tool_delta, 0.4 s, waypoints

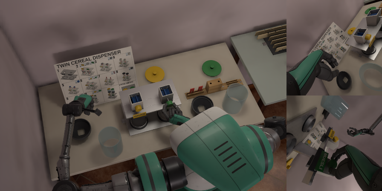R 105 1521 825, -28 1 96, -95 -15 -27, 25, tips 15 26 124, 24 66 126, 6 67 125, -10 43 56, -22 41 51. L -284 1398 738, -1 100 0, -16 0 -99, 11, tips 15 -34 124, 24 -60 126, 6 -60 125, -10 -40 66, -21 -39 59. Base. Camera 2464, -2 86 50, 100 2 0

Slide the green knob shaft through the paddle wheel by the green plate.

R501500510500500500486t503527491i498485495m500488496r500499500l500500500 L500500500500500500501t500500500i500500500m500500500r500500500l500500500 B500500500
